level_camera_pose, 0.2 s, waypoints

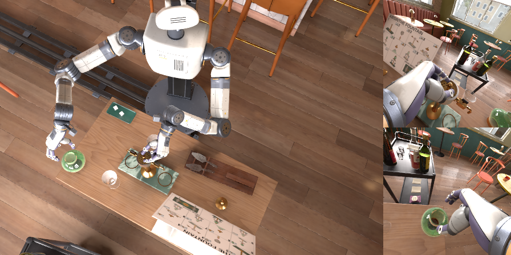R -509 1473 441, 19 95 -23, -77 0 -63, 70, tips 15 4 124, 23 88 125, 6 89 125, -10 41 66, -22 39 59. L -137 1403 406, -76 58 -29, -34 2 94, 11, tips 16 -28 124, 17 -63 125, 7 -45 63, -10 -43 56, -22 -41 51. Base. Camera 2407, 4 93 36, 100 -5 0
R373868360519595477423500437070t500500500i500500500m500500500r500500500l500500500 L466851351424558471466502594011t500500500i500500500m500500500r500500500l500500500 B500500500

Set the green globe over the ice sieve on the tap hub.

R373872360517595476418500442064t500504500i500499500m500499500l501500499 L467850352424558471466502594013t500502500i500496500m500502506r500502505l501502504
